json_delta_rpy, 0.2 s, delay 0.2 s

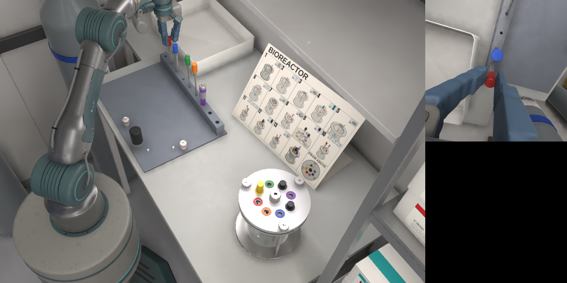R 700 177 173, -1 -1 -100, -91 43 0, 19. Base. Camera -247 -668 1223, 50 34 -80, 56 -83 0

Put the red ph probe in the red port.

{"arm": {"position": {"x": 0.5, "y": 0.2, "z": 9.5}, "grip": 0.09}}
